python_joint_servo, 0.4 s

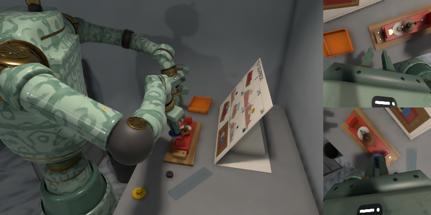R joints 75 36 -89 115 79 -86 -111, 457 -80 116, 28 21 -94, 61 -80 0, 12. L joints 73 38 -81 104 -143 85 -12, 508 119 119, 24 -20 -95, -79 -60 -7, 28. Torso joints 320. Base. Camera 350 -767 623, 8 86 -51, 99 -12 -6
right.servo_j([1.315, 0.624, -1.546, 2.001, 1.385, -1.494, -1.932])
right.gripper.move(0.012)
left.servo_j([1.278, 0.660, -1.413, 1.816, -2.492, 1.491, -0.207])
left.gripper.move(0.028)
torso.move(0.320)
base.move(0.000, 0.000, 0.000)

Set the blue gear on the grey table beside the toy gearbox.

right.servo_j([1.205, 0.817, -1.595, 2.209, 1.227, -1.464, -1.841])
right.gripper.move(0.000)
left.servo_j([1.296, 0.458, -1.438, 1.647, -2.366, 1.432, -0.442])
